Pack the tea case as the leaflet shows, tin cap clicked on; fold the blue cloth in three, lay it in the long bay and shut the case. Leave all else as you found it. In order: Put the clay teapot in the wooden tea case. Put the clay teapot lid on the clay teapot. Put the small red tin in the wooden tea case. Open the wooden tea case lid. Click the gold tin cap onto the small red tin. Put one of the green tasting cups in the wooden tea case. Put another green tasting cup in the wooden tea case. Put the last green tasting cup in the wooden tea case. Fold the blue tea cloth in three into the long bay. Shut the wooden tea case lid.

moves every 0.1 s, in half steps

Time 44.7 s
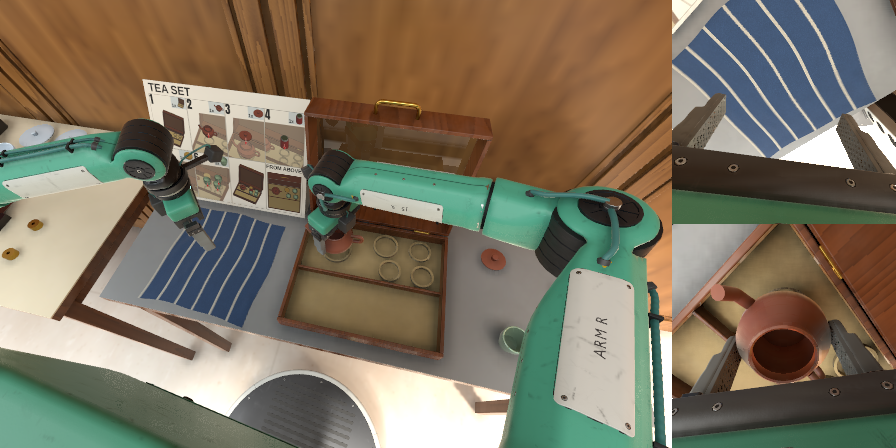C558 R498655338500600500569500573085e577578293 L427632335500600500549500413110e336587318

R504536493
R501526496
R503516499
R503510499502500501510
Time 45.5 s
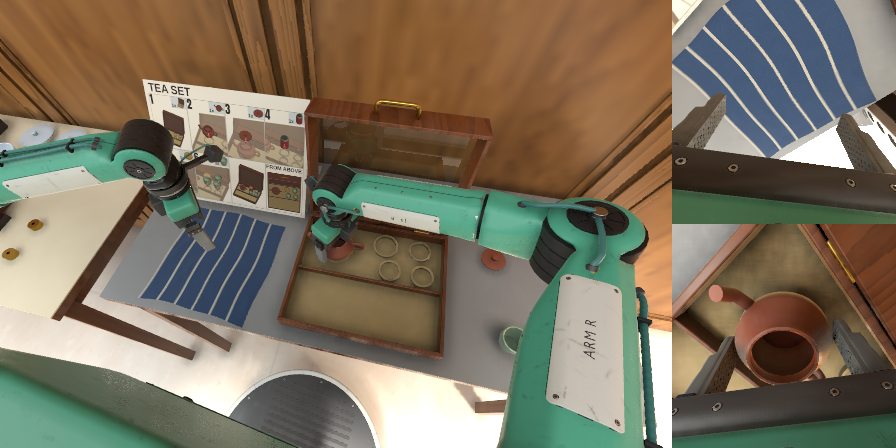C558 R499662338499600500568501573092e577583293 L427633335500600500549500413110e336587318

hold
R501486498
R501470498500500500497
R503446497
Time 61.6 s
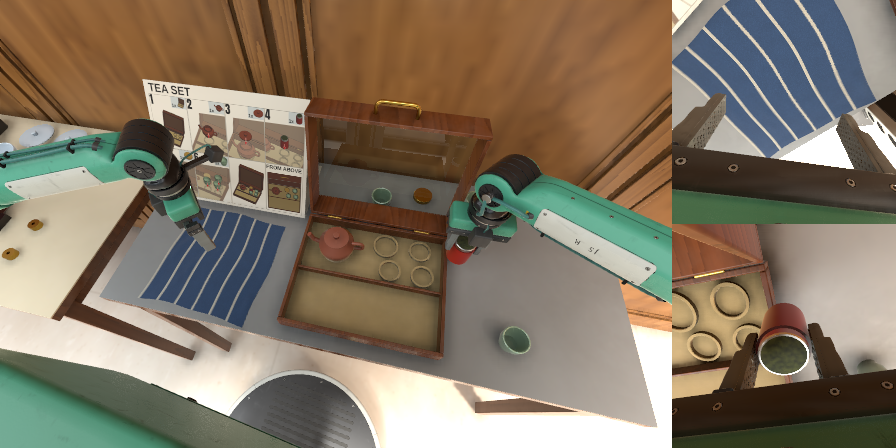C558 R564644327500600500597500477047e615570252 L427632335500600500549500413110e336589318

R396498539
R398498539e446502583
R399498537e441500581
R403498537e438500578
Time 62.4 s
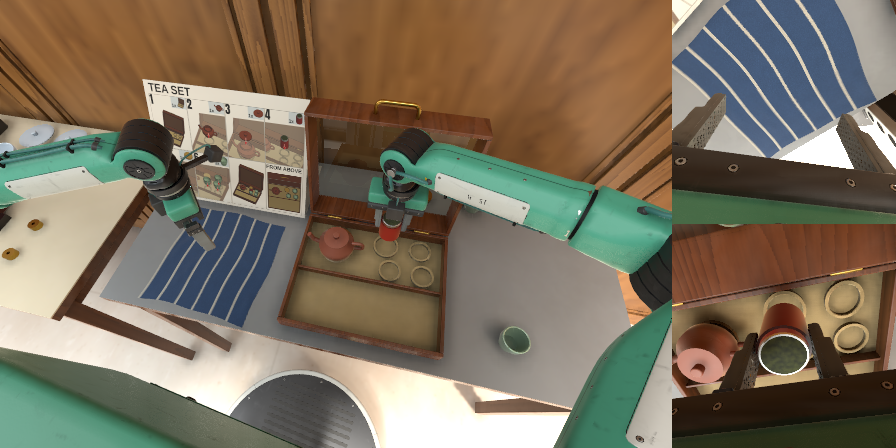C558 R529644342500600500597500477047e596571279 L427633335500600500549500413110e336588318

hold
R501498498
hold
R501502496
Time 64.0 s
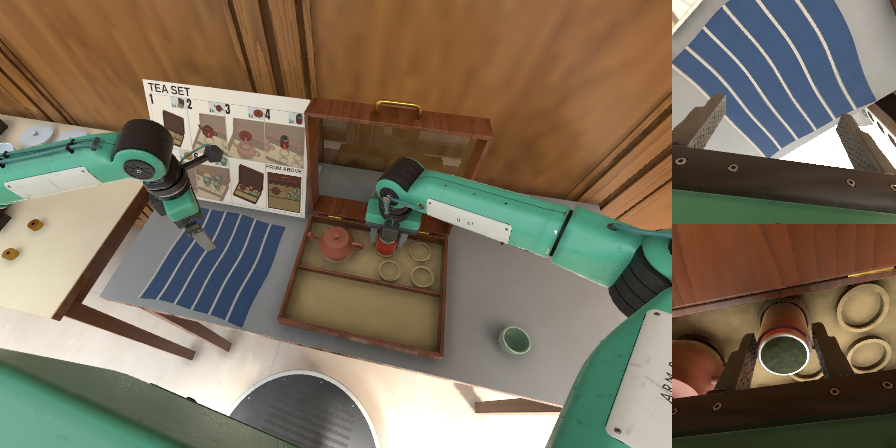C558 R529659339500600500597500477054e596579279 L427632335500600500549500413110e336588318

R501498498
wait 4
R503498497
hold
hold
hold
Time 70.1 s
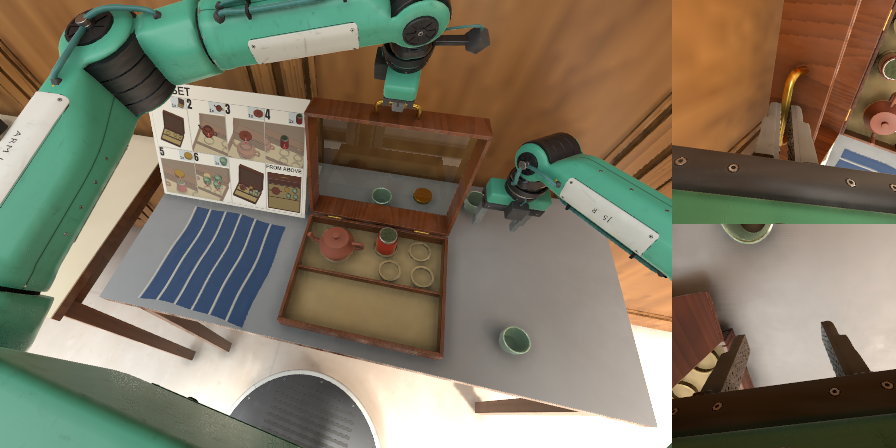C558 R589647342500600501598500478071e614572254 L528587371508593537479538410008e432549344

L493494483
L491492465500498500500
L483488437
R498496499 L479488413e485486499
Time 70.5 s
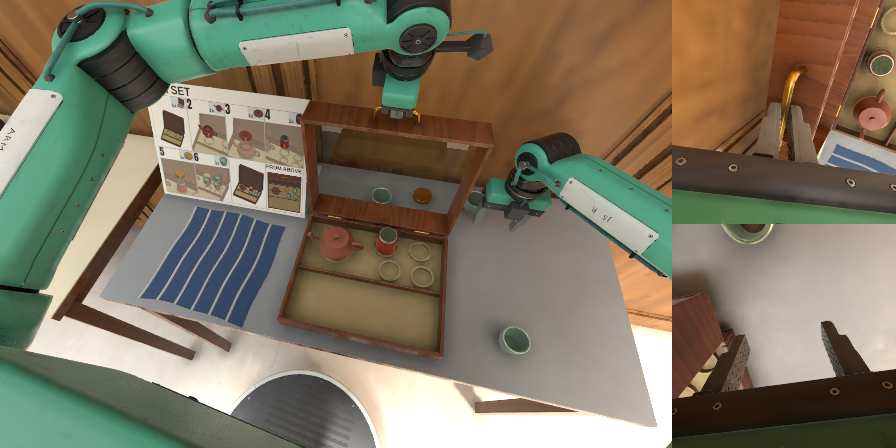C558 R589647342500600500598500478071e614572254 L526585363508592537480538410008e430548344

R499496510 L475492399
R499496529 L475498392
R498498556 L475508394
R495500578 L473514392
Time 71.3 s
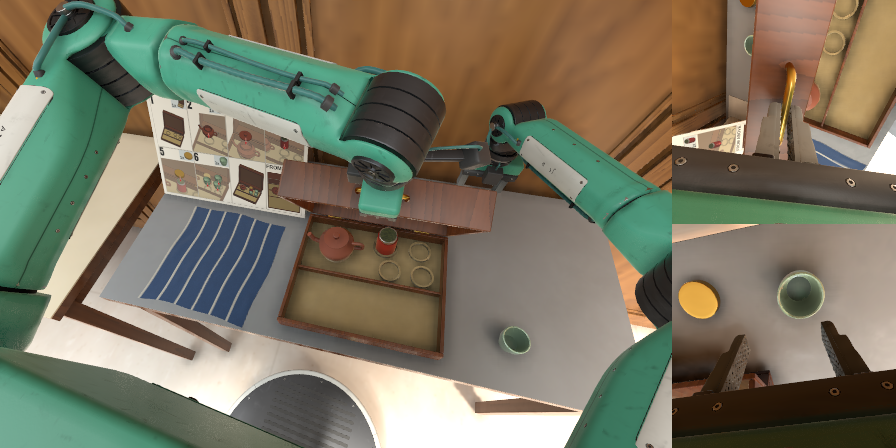C558 R582649368500600500598500478071e600576275 L517592320509592538480539410008e430546343

R419518551 L476548408497500501500
R412520542e436512557 L478550416e527488490
R413522534 L483540439e518478489
R417520527 L486526459e513490494
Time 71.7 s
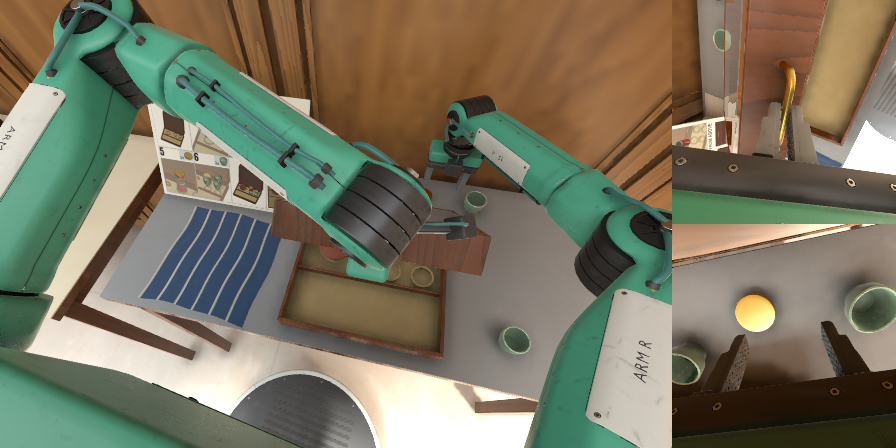C558 R565654376500600500597500477071e587578287 L514601305509592537480538410008e435544341

R435516516500500500500 L490512480
R456508511
R478502503
hold
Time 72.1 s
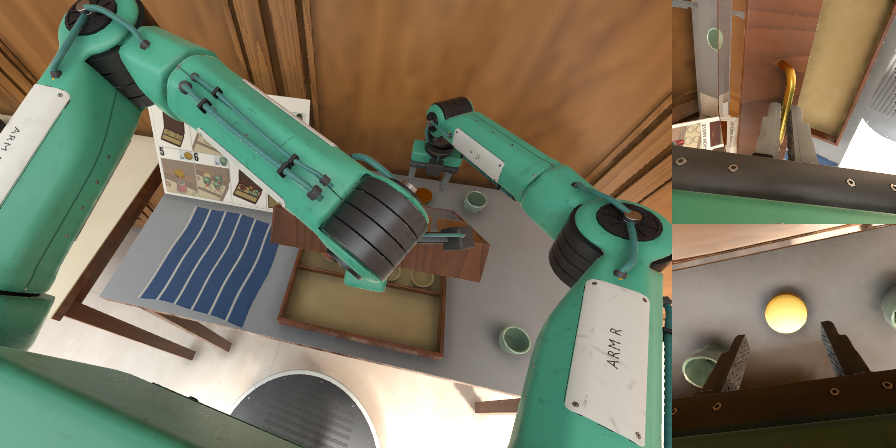C558 R558656379500600500597500477071e582580291 L513602304509593537480538410008e436545341

hold
L496498499
R498498499
R500506500
R502518501
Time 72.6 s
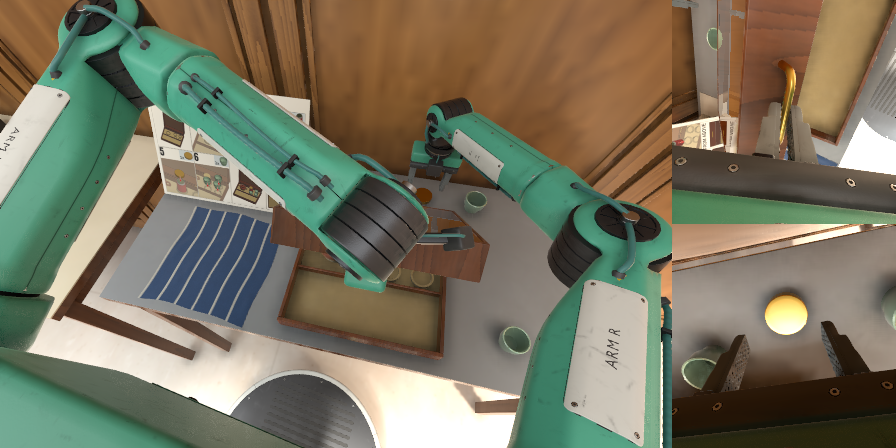C558 R558657379500600500597500477071e581580291 L513602304509593537480538410008e436545341

R501532503
R503542503
R501544503
R501540498
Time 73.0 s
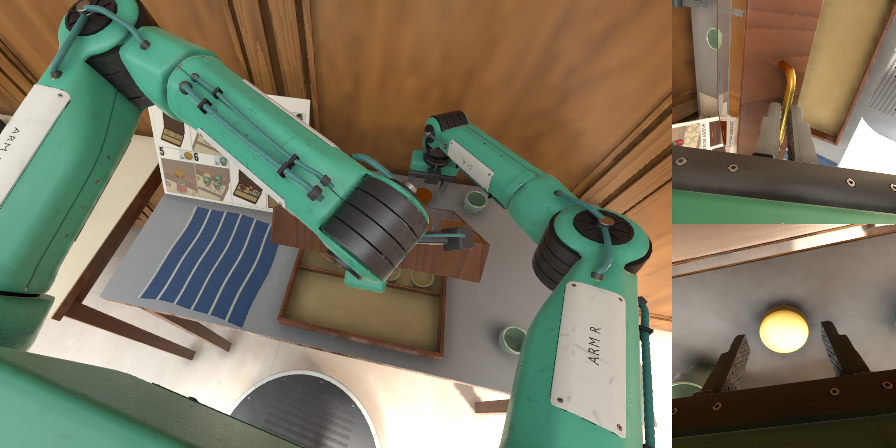C558 R559666380500600500597500477071e579585292 L513602304509593537480538410008e436545341

R498528499
R498518499
hold
R497500497
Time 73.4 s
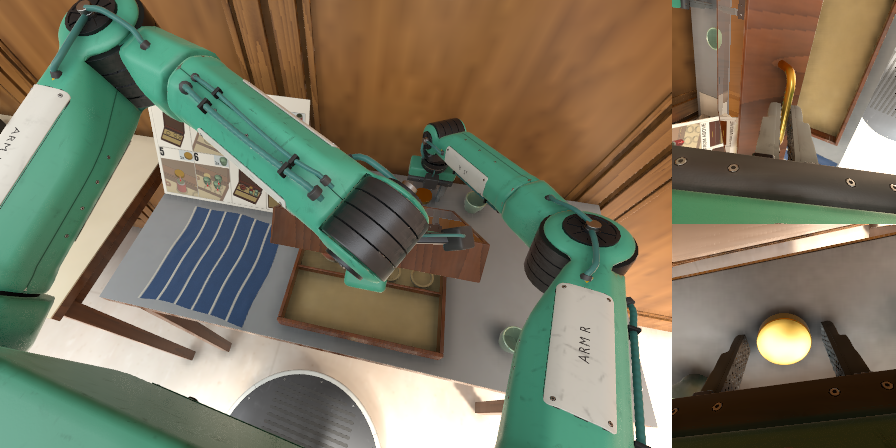C558 R559670380500600500597500477071e578588292 L513602304509593537480538410008e436545341

hold
R499496497500500500472
hold
hold
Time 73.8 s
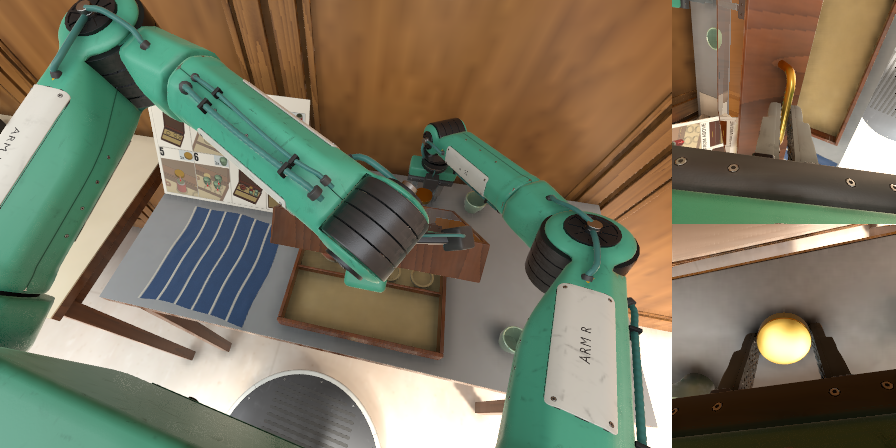C558 R559670380500600500597500477050e578588292 L513602304509593537480538410008e436545341

R496498499
hold
R496498499501500498493
R499490497501500498504
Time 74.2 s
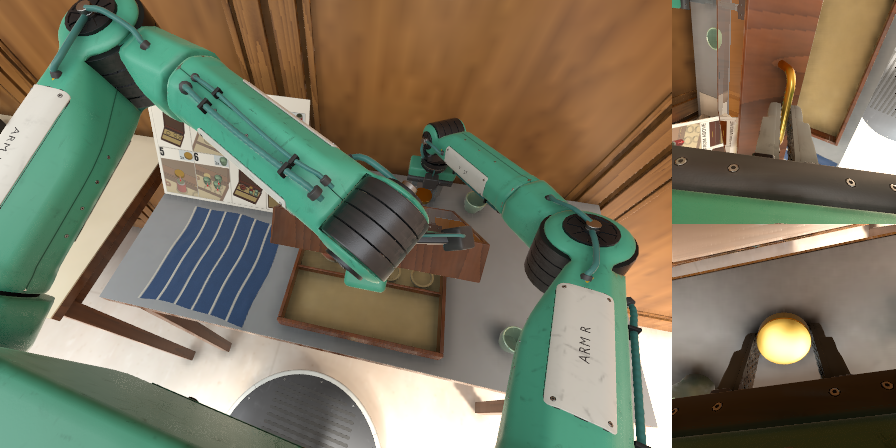C558 R559670380500600500597500477050e578588292 L513602304509593537480538410008e436545341

R502480494
R513462486
R527446471
R544438456
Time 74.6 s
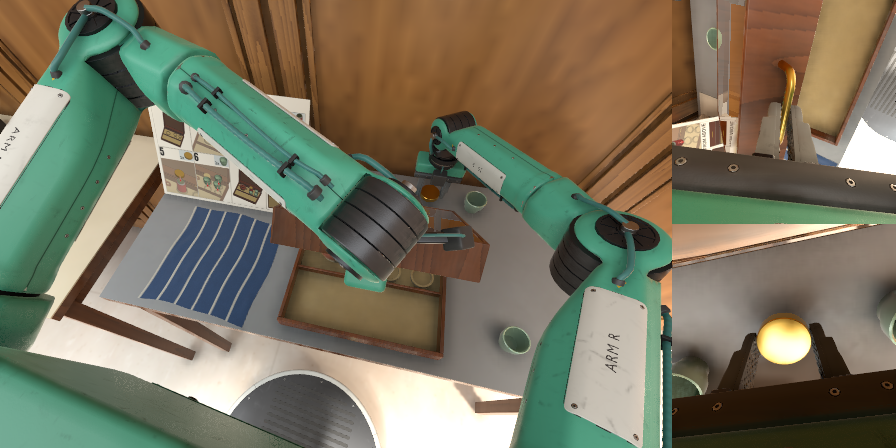C558 R563661376501600500597499477050e583584289 L513602304509593537480538410008e437545341

R559438444499500502500
R566442436 L498492506
R569444433 L501484517497500501500
R566448430 L505470535496500501500
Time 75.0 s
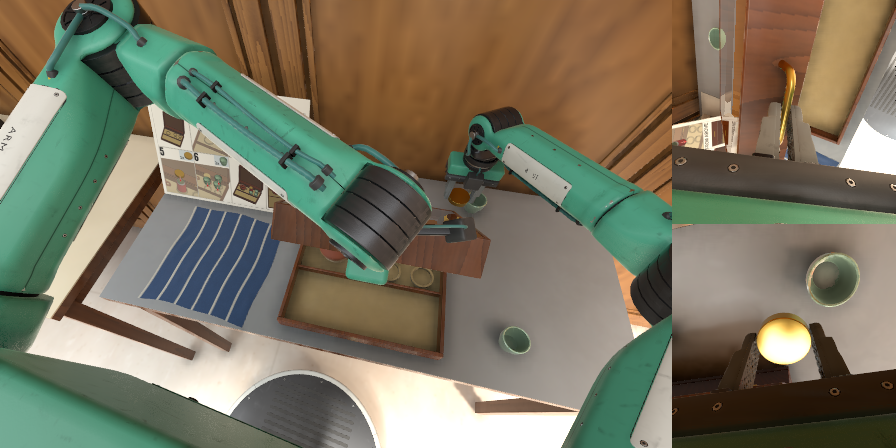C558 R577650363500600501597500477050e599576276 L514600306508593535480536409008e435545341

R562452424 L510458558494500500500
R548462415 L515450579493500502500
R532472405e555478419 L518450591491500501500
R516482398e549480417 L520456598491500501500e484500503
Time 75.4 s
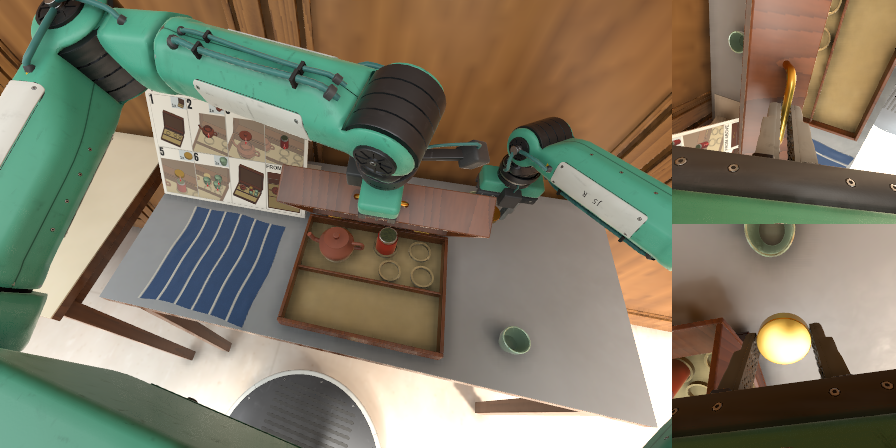C558 R586643345500600501597500477050e612571259 L517591323507595529479530407008e429544343

R503488398 L520464598491500501500e486502504
R497494410 L519470599491500501500e495506503
R495496435 L520478602491500501500e504508501
R488498460 L522486603491500501500
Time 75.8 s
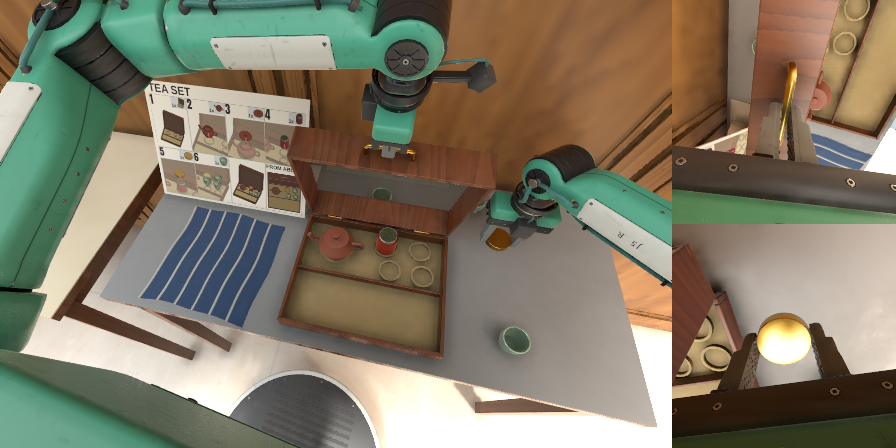C558 R585642329500600500597500477050e619569244 L522585344505597522478522405008e427544343

R476498477500498500500 L522494604494498500500
R455498485 L521500600494498500500
R429498484 L518506595493500502500
R408498490 L517508580494500500500
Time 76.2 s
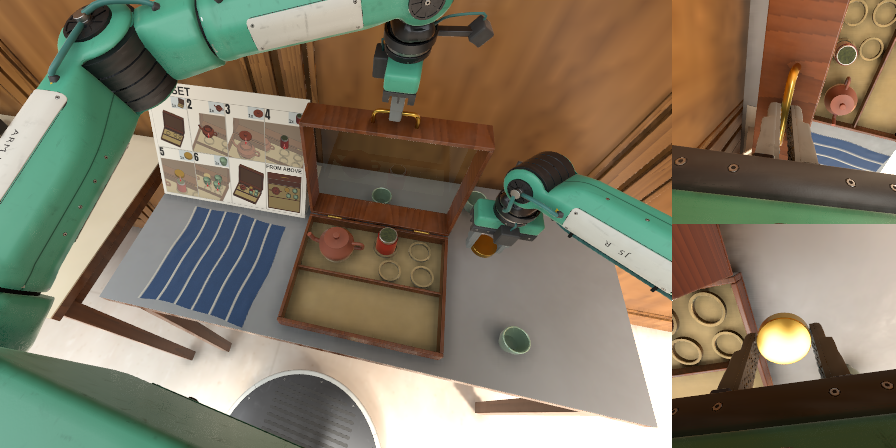C558 R575642326500600501598500478050e619569244 L526586364503599515478515404008e433548343

R400500502 L510508556496498499500e530506493
R396500515 L505502529e521500494
R395500523 L501498511
R399498531e451500583 L498496499502500501500
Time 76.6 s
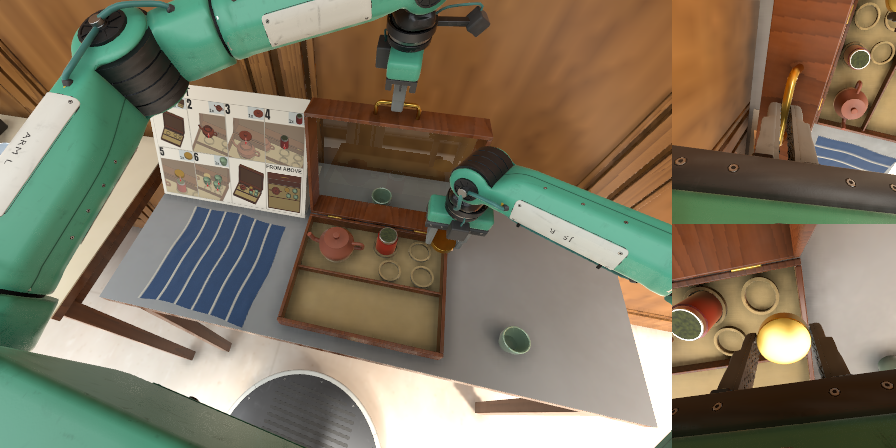C558 R554643330500600500598500478050e613570257 L528588371503599513478514403008e436549342

R402498539e446500583
R407498544500500500500e441502581
R412500546
R427500541500500500500
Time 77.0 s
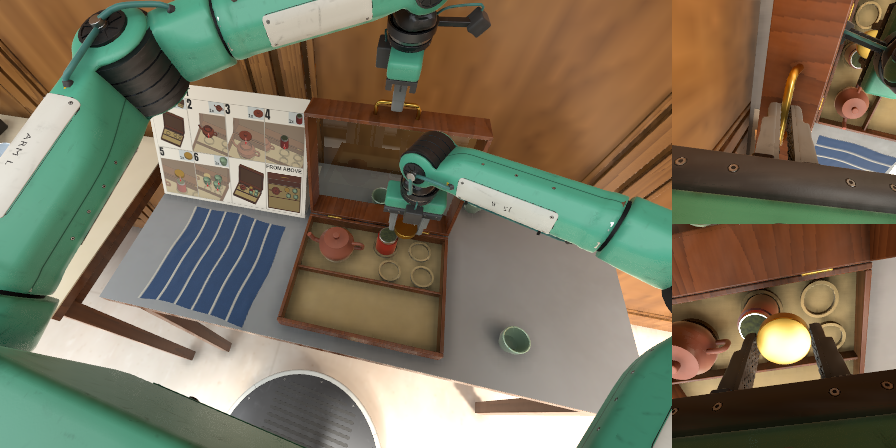C558 R535643340500600500598500478050e602570273 L528588371503599514478514403008e437549342

R449496531
R471498518
hold
R496498499
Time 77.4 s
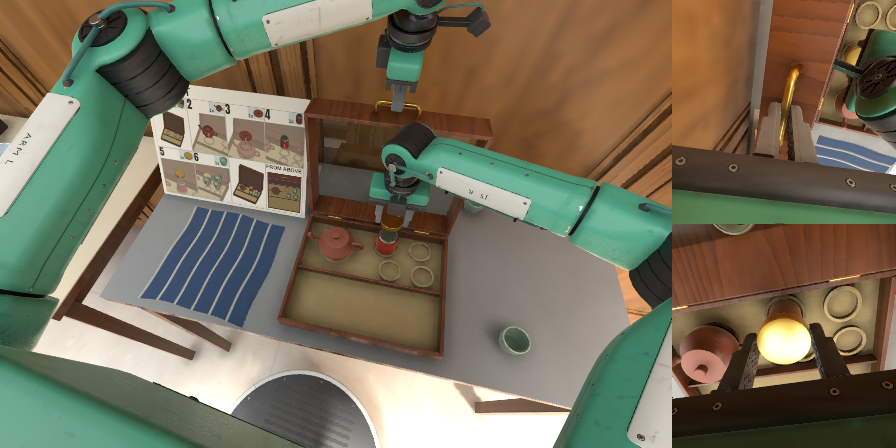C558 R530643343500600500598500478050e596570279 L528588371503599514478514403008e437549342

hold
hold
R496502492 L499496497
R494508485
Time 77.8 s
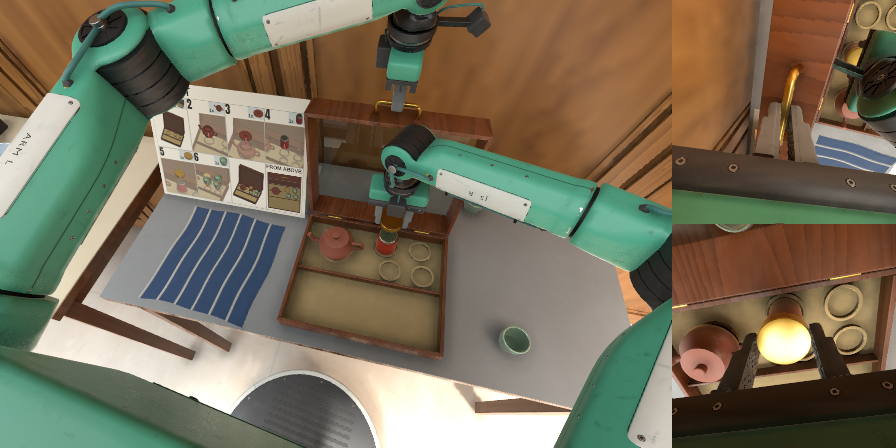C558 R530644342500600500598500478050e596570279 L528588371503599514478514403008e437549342

R494516479
R494524479
R494526485
R496526492
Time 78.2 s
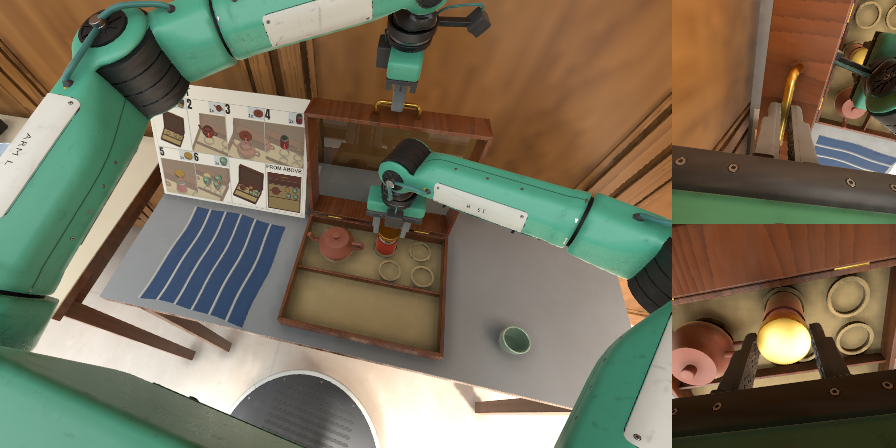C558 R529649339500600500598500478050e597573278 L528588371503599514478514403008e437549342

R497526495
R499526497
R499522497
R499520497
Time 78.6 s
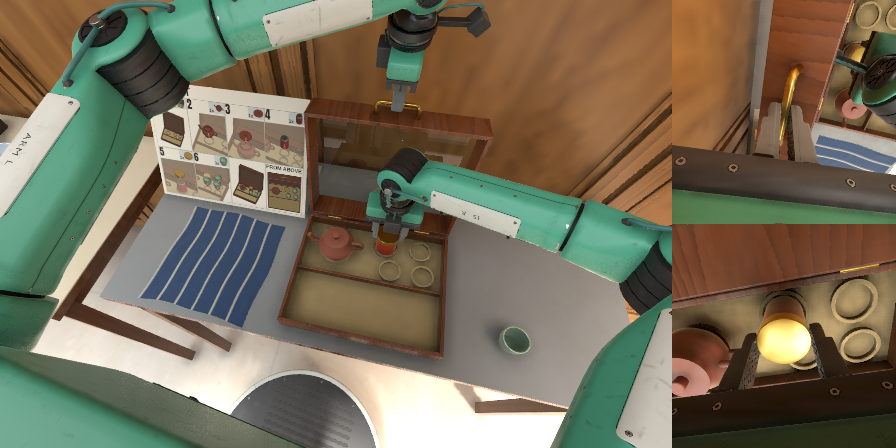C558 R529653339500600500598500478050e596576279 L528588370503599514478514403008e437549342

R499516497
hold
hold
R499506497
R499500497
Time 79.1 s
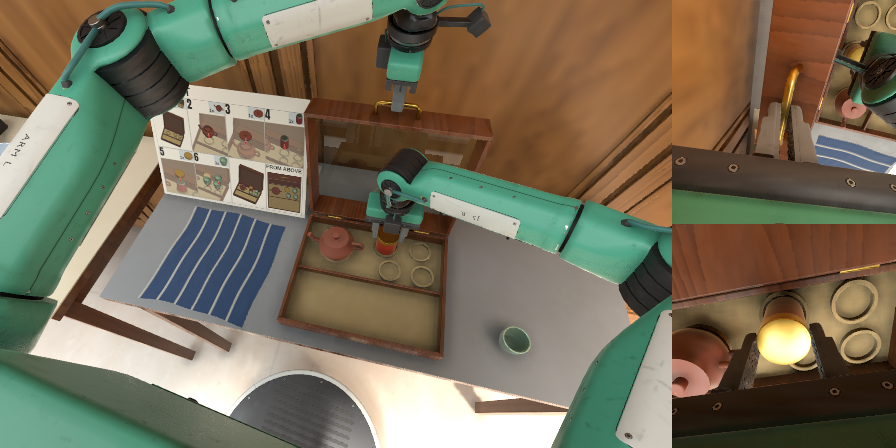C558 R529653339500600500598500478050e596576279 L528588370503599514478514403008e437549342

R499492497
R499486496
hold
R499492497
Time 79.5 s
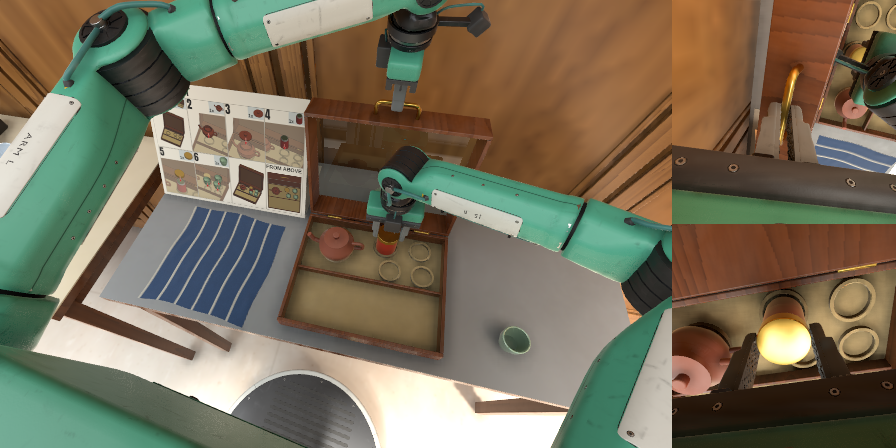C558 R529652339500600500598500478050e597575278 L528588371503599514478514403008e437549342

hold
hold
R499504497
R499508497500500500510
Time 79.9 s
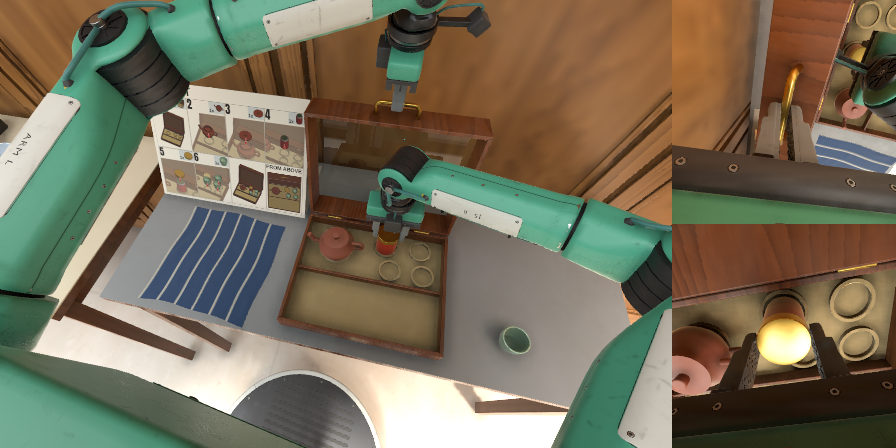C558 R529652339500600500598500478050e597575278 L528588371503599514478514403008e437549342

R499508497500500500508
hold
hold
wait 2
R499486497
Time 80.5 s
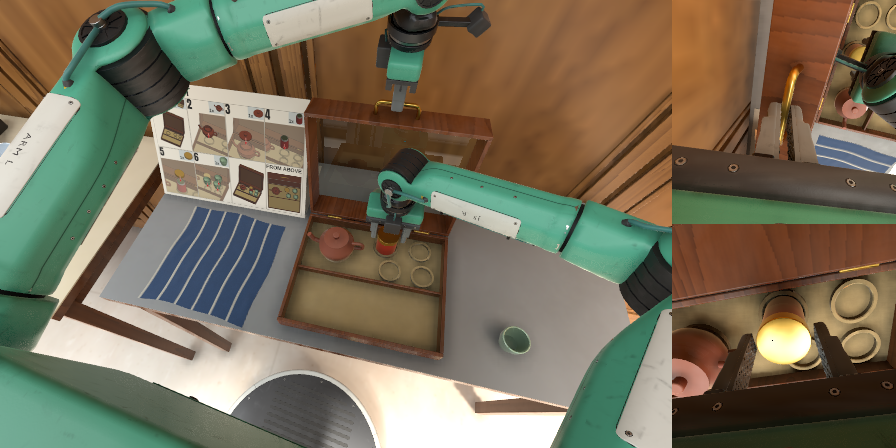C558 R529653339500600500598500478058e597576278 L528588371503599514478514403008e437549342

R503472497
R517456493
R534452486500500500504e522470478
R560460480
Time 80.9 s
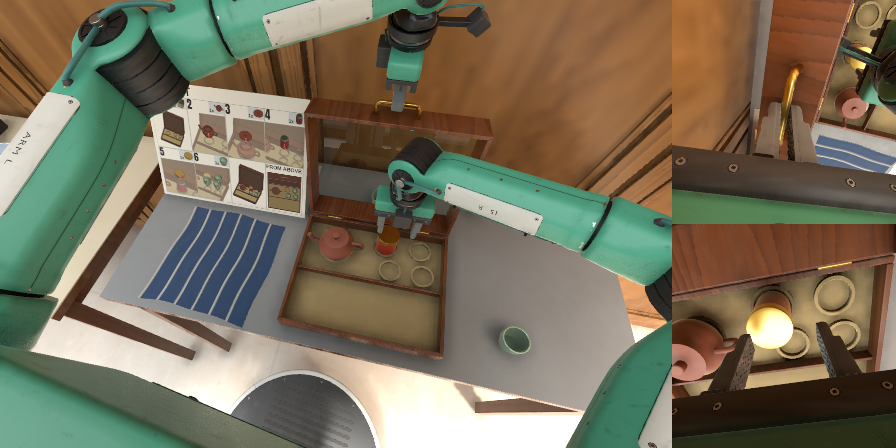C558 R534645337500600500598500478062e600572275 L528588371503599514478514403008e437549342

R581476473500500500503
R595492469
R599496470500500500504
R598500472
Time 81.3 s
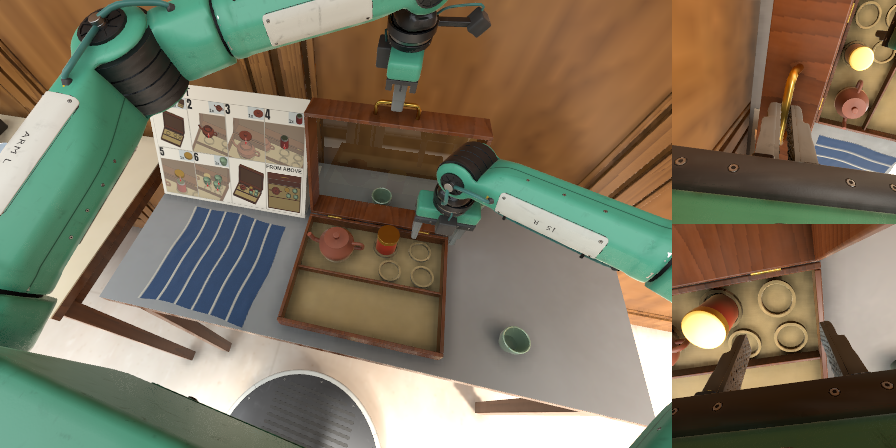C558 R554643331500600500598500478069e610570261 L528588371503599514478514403008e437548342

R598502474500500500504
R600504479e531500439
R599506487e526500450 L497496495
R592508504501502498500e512502472 L495492484
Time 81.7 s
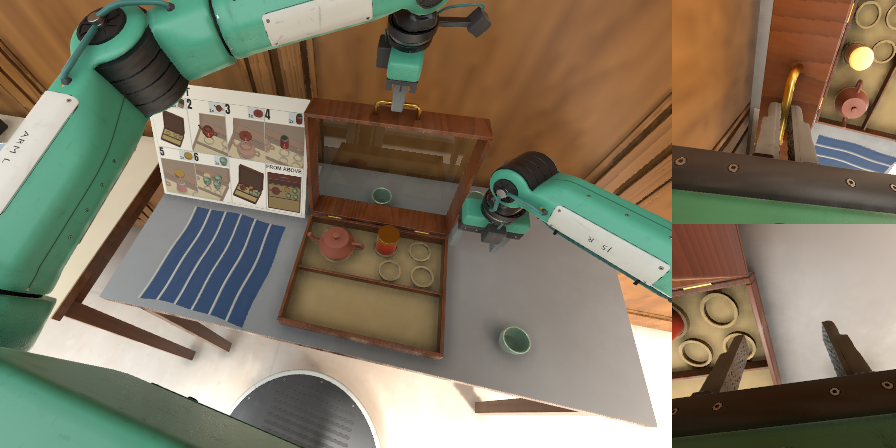C558 R575645328499600500598501478073e617570248 L528588370503599514478514403008e437548342

R582512519 L491490465503500499500
R557510524 L485488438505500497500
R535506522500500500503 L481486413508498496500
R513500513 L478492397510498497500
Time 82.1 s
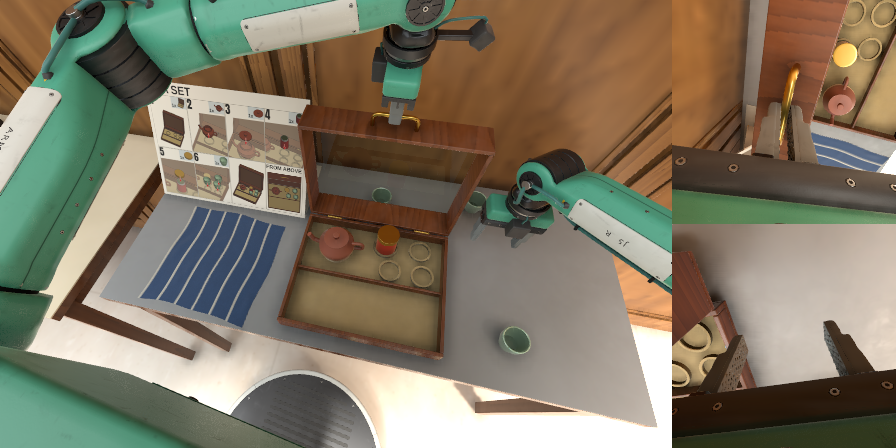C558 R586647332499600500597501477076e618571246 L525585357504598519479520404008e432547343

R502496507 L475498392510500497500e476488502
R498490512501500498500 L476506390507500498500e483488501
R499484527 L475514392507500498500e489492501
R497470552 L475522394507500498500e498496499
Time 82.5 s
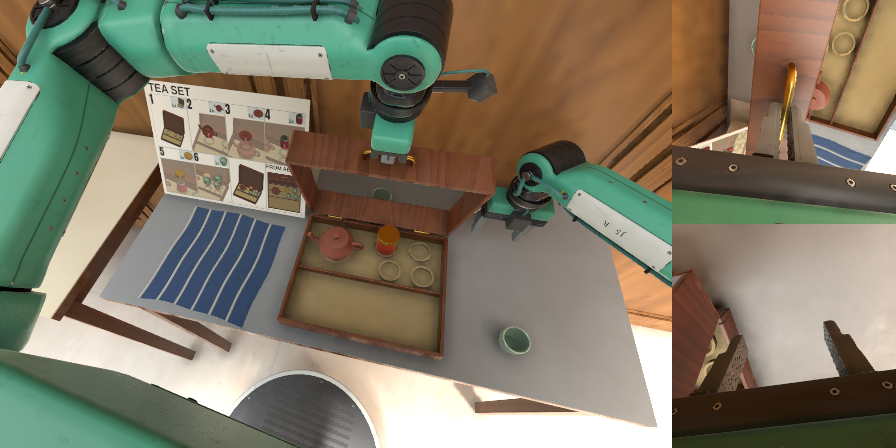C558 R587645336500600500597500477076e617571249 L520587335506596526479527406008e427544343

R492462573 L475528394507500498500
R474464578 L475536399509500499500
R455474571 L475544401510500497500
R431492559 L476548408509500499500
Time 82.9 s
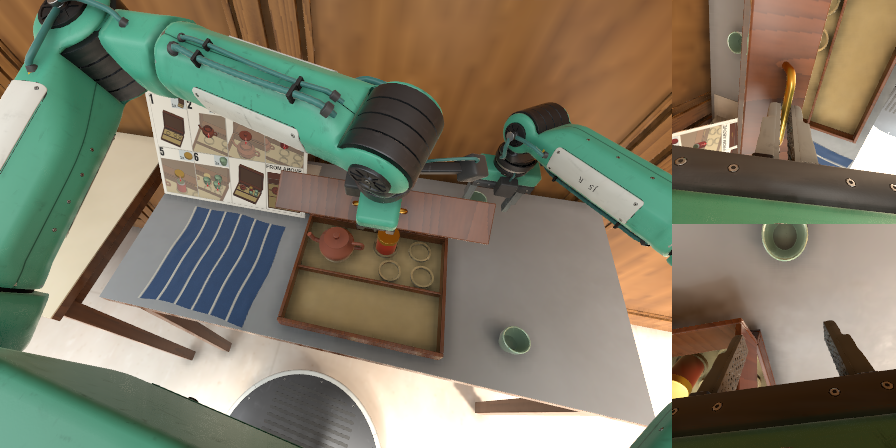C558 R581639352500600500597500477076e610569262 L516594315508594533480534408008e430543342

R414506547 L478550416507500498500
R402516539 L483540437506500500500
R401518538e447508564 L486526459
R399520537 L492512480502500501500
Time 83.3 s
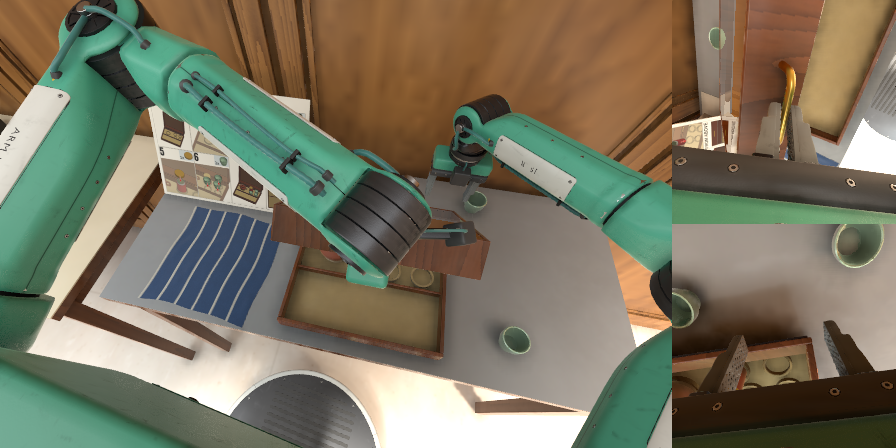C558 R561642361500600500597500477076e600571275 L513602304508593537480538410008e436545341

R401520536
R400520534 L495498496
R401520536
R404518535
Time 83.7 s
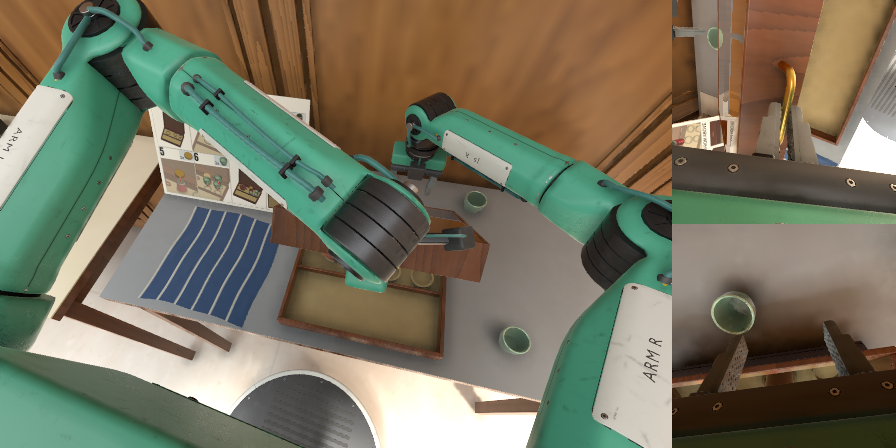C558 R541647369500600500597500477076e587574287 L513602304508592537480538410008e437545341

R411516531
R432512521
R455508514
R477502507
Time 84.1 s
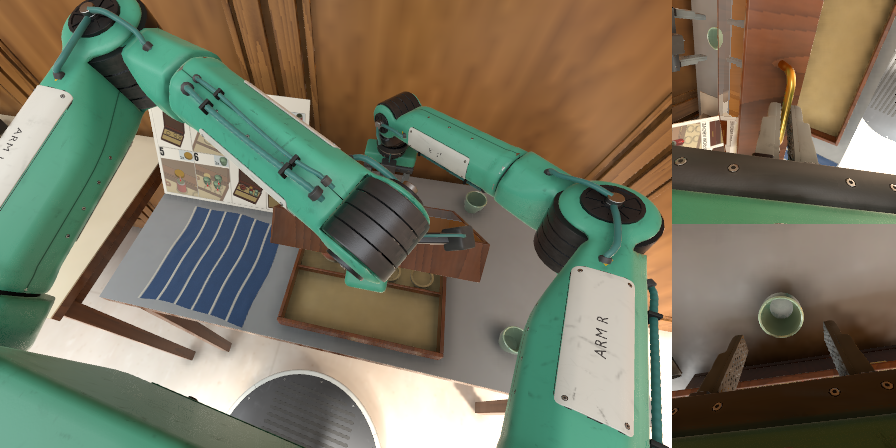C558 R529650374500600500597500477076e576576294 L513602304508593537480538410008e437545341

hold
hold
hold
R499506497
R498518499
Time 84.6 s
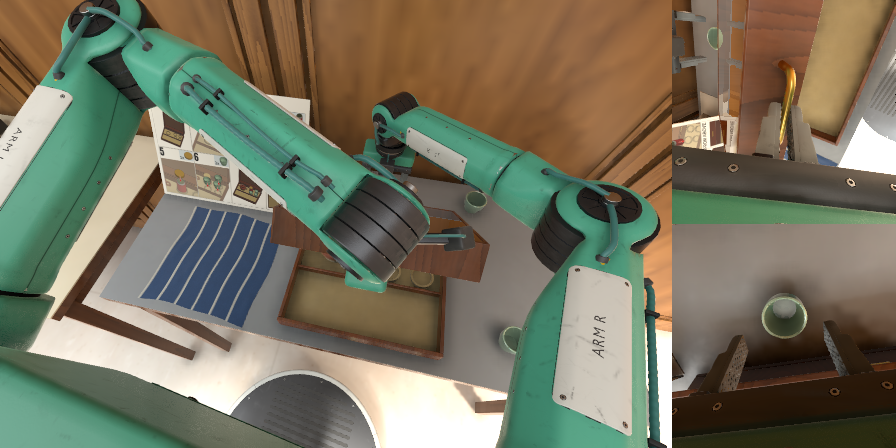C558 R529650374500600500597500477076e575577295 L513602304508592537480538410008e437545341

R498532499
R498542499
R499544497
R499538497
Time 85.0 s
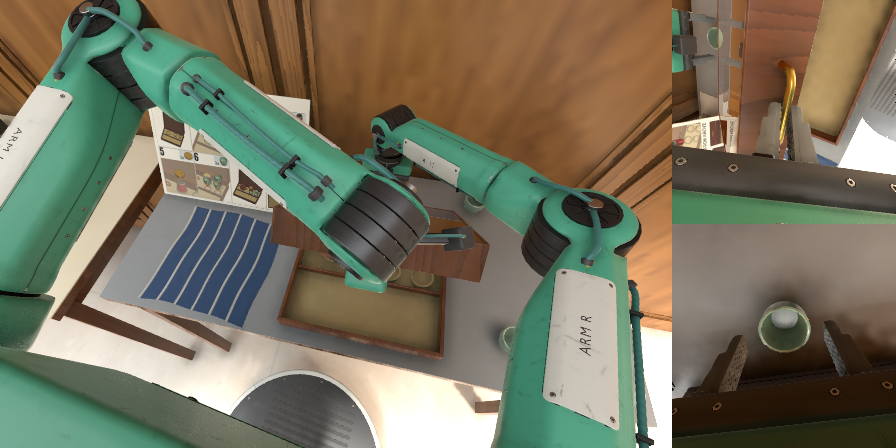C558 R529658374500600500597500477076e574581295 L513602304508593537480538410008e437545341

R498528499
R498516499
hold
R497500497
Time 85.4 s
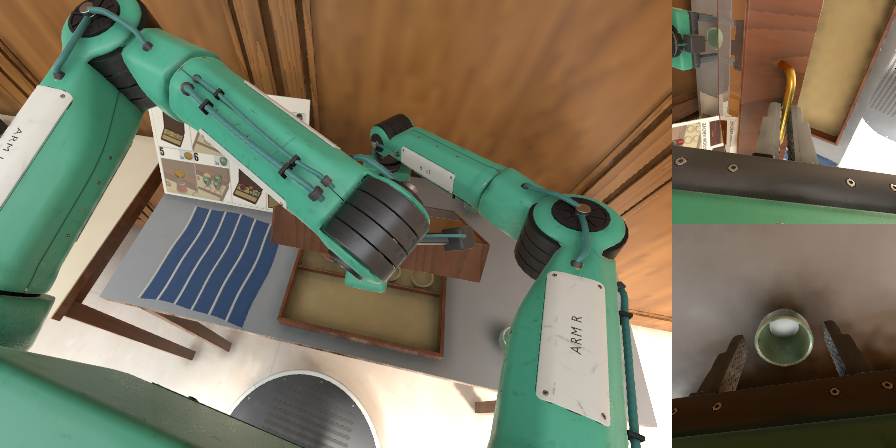C558 R529663374500600500597500477076e573584295 L513602304508593537480538410008e437545341

R497498497500500500473
hold
hold
hold
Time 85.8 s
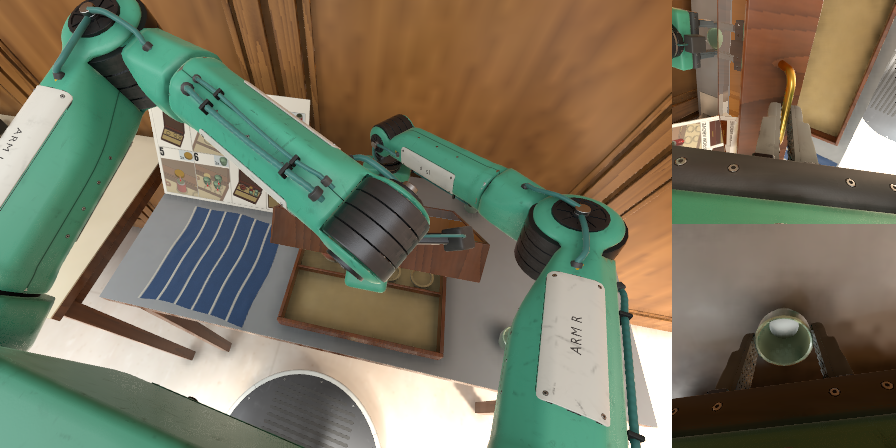C558 R529663374500600500597500477053e573584295 L513602304508593537480538410008e437545341

R498494499
R498484499500500500495
R501468498
R508446494
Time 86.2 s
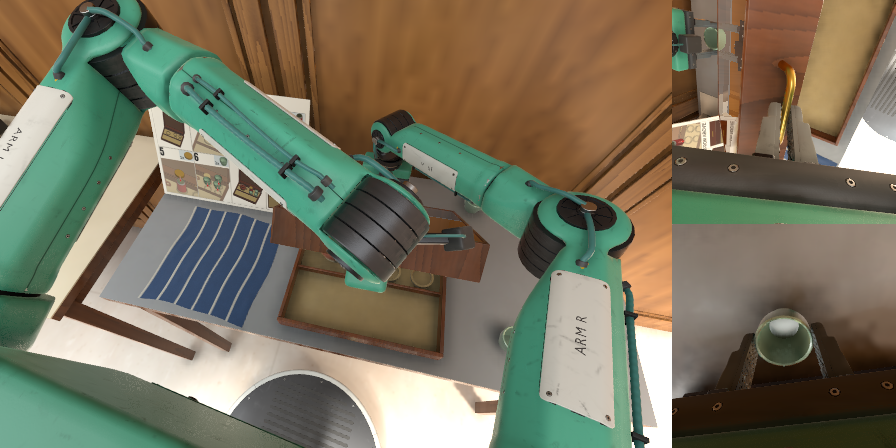C558 R529659374500600500597500477053e574582295 L513602304508593537480538410008e437545341

R520428492
R542424487e536454482
R564430479 Le493496502
R582440475
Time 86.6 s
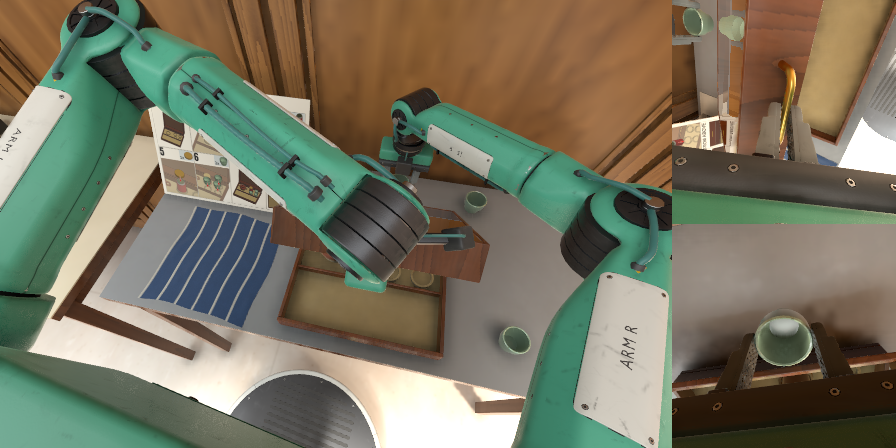C558 R540645371500600500597500477053e582573291 L513602304508593537480538410008e437545341

R592448472
R598456468
R598458466
R596464459
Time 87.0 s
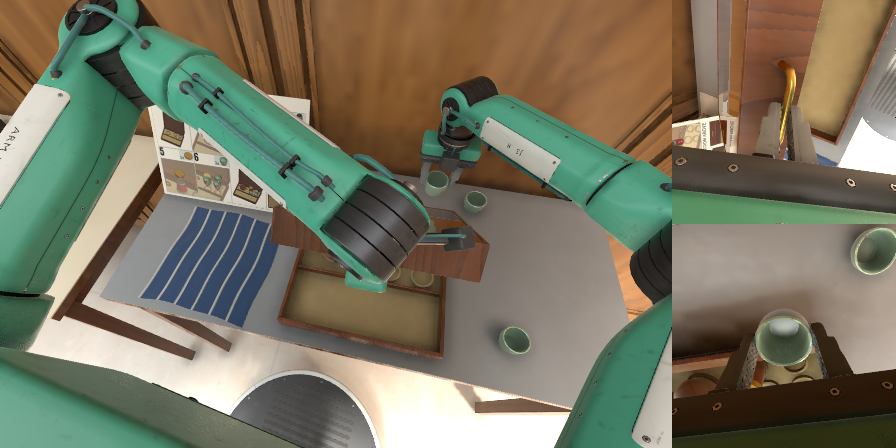C558 R560636364499600500597501477053e595568280 L513602304508593537480538410008e437545341

R593470451
R586482438
R576494426 L496496501
R559512412 L499488510498500499500
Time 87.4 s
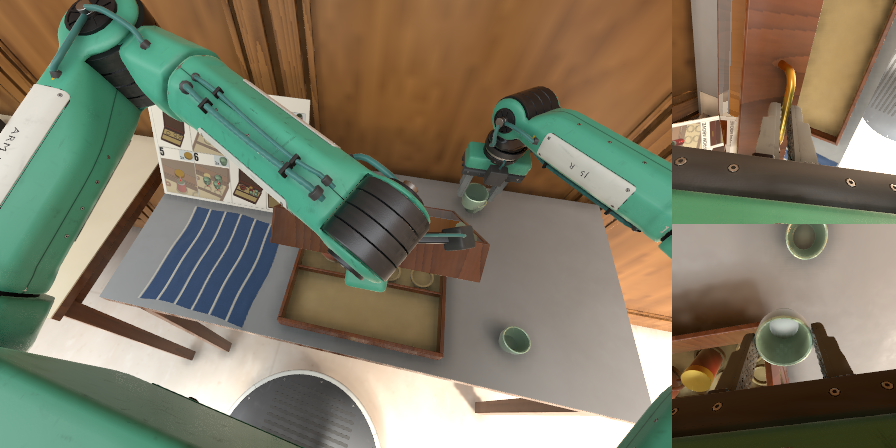C558 R578634351500600501597500477053e607567265 L513602304508593537480538410008e436545341

R545524405 L502478526497500501500
R533532403 L507464549496500501500
R524532409e535506427 L512452570493500502500
R516524427498500499500 L515448585491500501500
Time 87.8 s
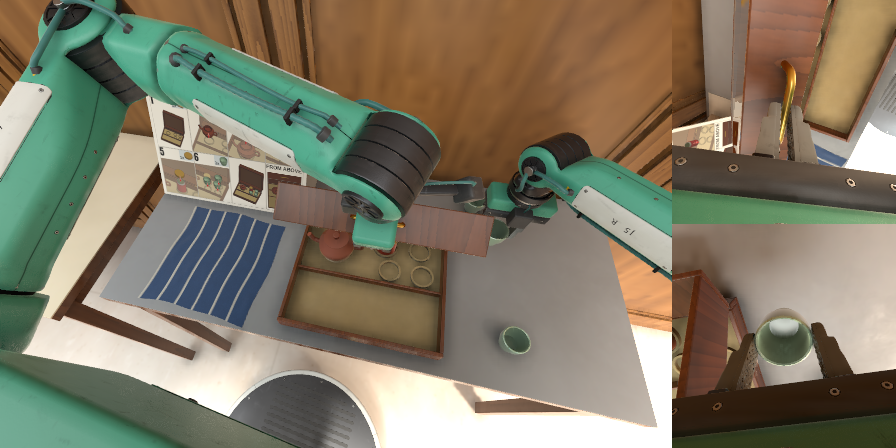C558 R584640331500600500597500477053e617569247 L515594315507594532479533408008e431544342

R508514456 L519452593491500501500
R503506478 L520460598491500501500
L520466602491500501500e490502503
L520476602491500501500e499506502
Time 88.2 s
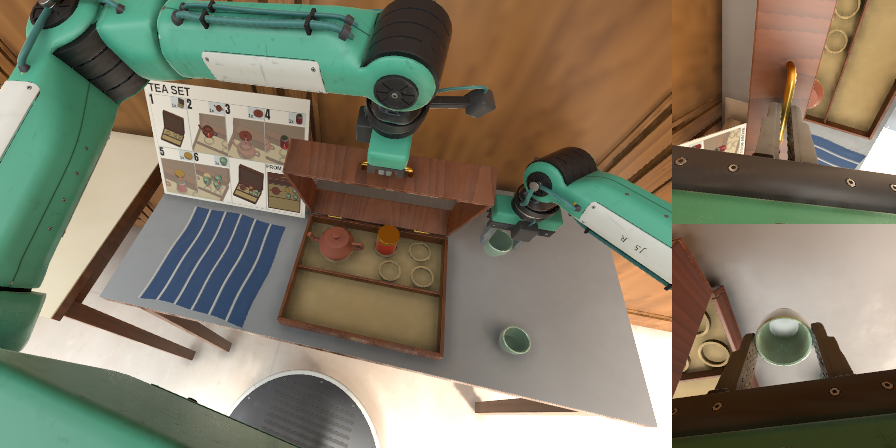C558 R585642328500600500597500478053e619569242 L520586336505597525479526406008e427544343

R496498499 L521482600491500501500e508510501
L520490602491498501500e517514499
L522496603492498499500e526514498
L522504598494500500500e533516496
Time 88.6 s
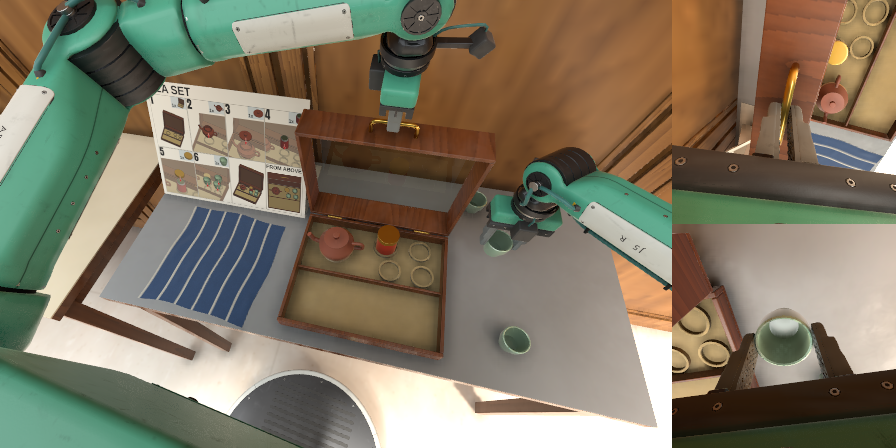C558 R585642328500600500597500478053e619569242 L525585357504598517479518404008e430546343

R496496499 L519508589494500500500e540516495
R485490501 L514508566496500501500
R468482506 L509506543498498499520
R440472514 L502500518500498500500
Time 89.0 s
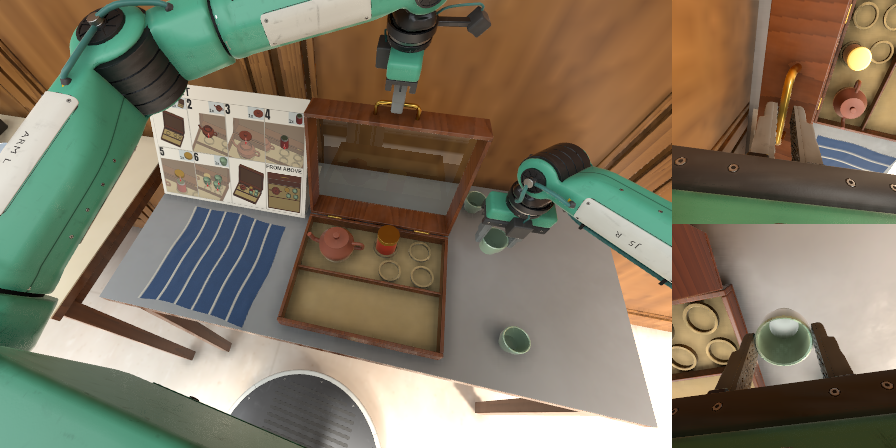C558 R581640329500600500597500478053e619568244 L528588370503599513479514403025e436548342

R416470518
R401482524
R396502526e463498572
R403524524 L499492497
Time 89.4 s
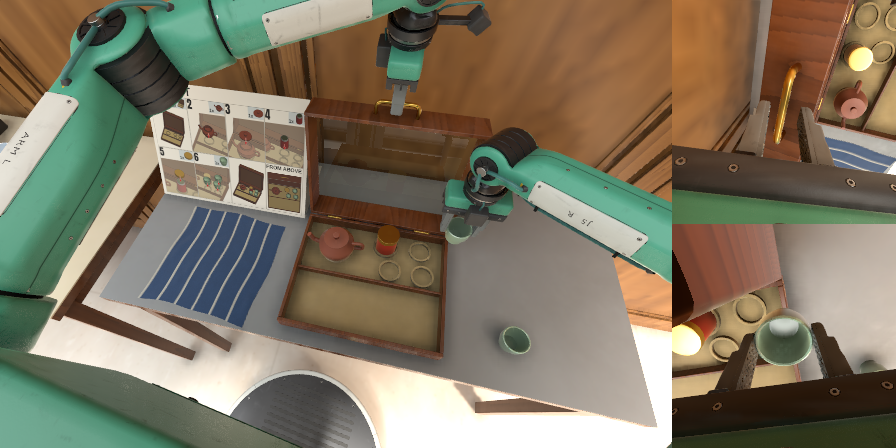C558 R561638334500600500597500478053e613567256 L528587370503599514479514403028e437548342

R415538520 L497480495
R439538513 L492462491
R459526507 L482450490
R480514502 L461448489
